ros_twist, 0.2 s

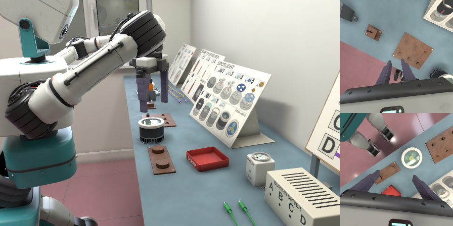R 422 -11 955, 0 1 -100, 80 60 1, 120. L 493 362 912, 0 0 -100, 42 -91 0, 34. Base. Camera 103 -953 1243, 35 88 -31, 93 -38 -2

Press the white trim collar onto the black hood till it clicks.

right_twist: {linear: {x: -0.018, y: -0.098, z: 0.071}, angular: {x: 0.00, y: 0.00, z: 0.00}}
right_gripper: {position: 0.120}
left_twist: {linear: {x: 0.000, y: 0.000, z: 0.000}, angular: {x: 0.00, y: 0.00, z: 0.00}}
left_gripper: {position: 0.034}
cmd_vel: {linear: {x: 0.000, y: 0.000}, angular: {z: 0.00}}
